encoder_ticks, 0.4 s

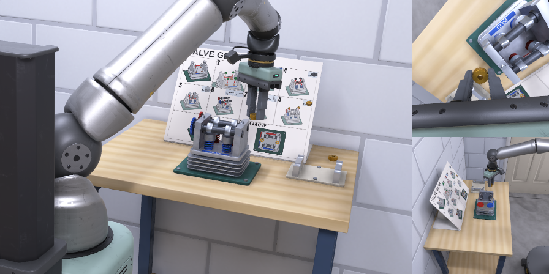R joints 44 44 42 74 -29 72 -145, 615 -207 172, 0 0 -100, 60 80 0, 24. Torso joints 518. Camera -808 -461 545, 92 24 -29, 28 -96 8
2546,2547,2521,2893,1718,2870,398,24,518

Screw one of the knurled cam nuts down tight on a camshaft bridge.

2490,2579,2526,2854,1700,2880,379,1,518
